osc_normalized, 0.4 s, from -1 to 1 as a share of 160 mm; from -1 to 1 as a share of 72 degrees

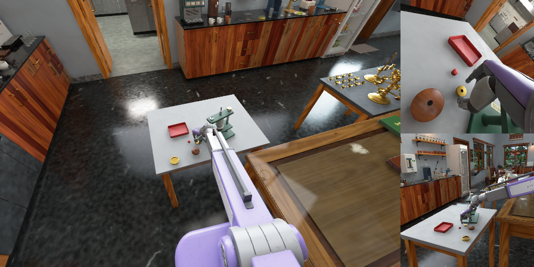R 730 25 33, 0 0 -100, 93 37 0, 20, tips 15 20 122, 15 75 123, 7 34 83, -8 29 74, -18 31 66. Base. Head -12 49. Camera 33 155 920, 64 -14 -75, -21 -98 0

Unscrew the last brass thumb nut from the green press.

[0.002, -0.006, 0.551, 0.000, 0.000, 0.000, 0.57, 0.000, 0.000, 0.000, 0.000, 0.000, 0.000, 0.000, 0.005, 0.013, -0.002, 0.005, 0.016, -0.001, 0.004, 0.012, 0.000, 0.000, 0.000, 0.000, 0.000]
